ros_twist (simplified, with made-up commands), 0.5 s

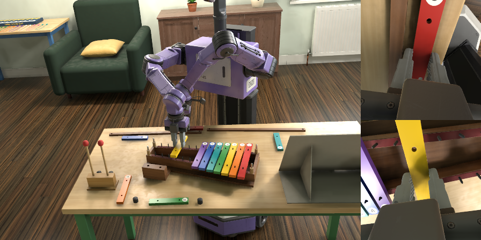R 549 75 103, 0 1 -100, 30 -95 -1, 25. L 295 -67 22, 0 -1 -100, -86 -52 0, 25. Base. Camera 1548 879 913, -69 -54 -48, -58 81 -8

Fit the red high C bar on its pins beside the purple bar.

right_twist: {linear: {x: 0.003, y: -0.005, z: -0.027}, angular: {x: -0.01, y: -0.02, z: 0.00}}
right_gripper: {position: 0.017}
left_twist: {linear: {x: 0.000, y: 0.000, z: 0.000}, angular: {x: 0.00, y: 0.00, z: 0.00}}
left_gripper: {position: 0.015}
cmd_vel: {linear: {x: 0.000, y: 0.000}, angular: {z: 0.000}}
